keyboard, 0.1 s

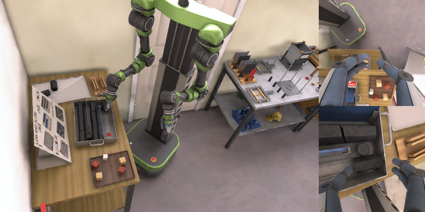R -166 1408 1183, -28 92 29, -16 -34 92, 92, tips 0 -55 146, 12 54 147, -12 54 146. L 239 1282 906, 0 100 0, 26 0 -96, 21, tips 0 20 146, 12 -18 146, -12 -19 147. Base. Camera 1484, 12 76 64, 99 -16 0

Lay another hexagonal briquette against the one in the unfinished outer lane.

R> a11 r11 w5 k2 q1 L> x1
